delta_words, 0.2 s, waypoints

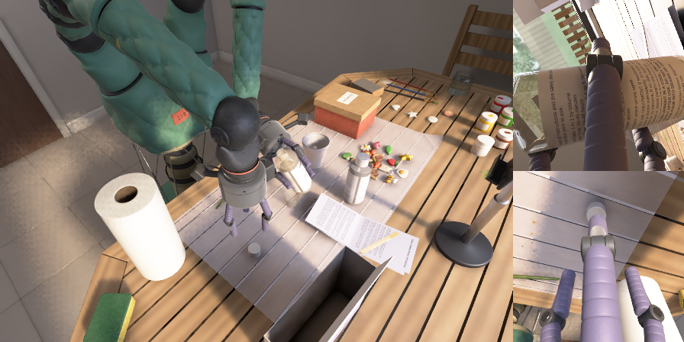R -49 498 364, 0 100 0, 16 0 -99, 60. L 73 491 487, 55 24 -80, -20 97 15, 69. Camera 624, -5 70 71, 100 6 0

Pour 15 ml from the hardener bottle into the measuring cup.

R right 5 down 42 near 1 ccw 7 L right 25 down 17 away 24 tipaway 4 ccw 3 tipright 10 close 10
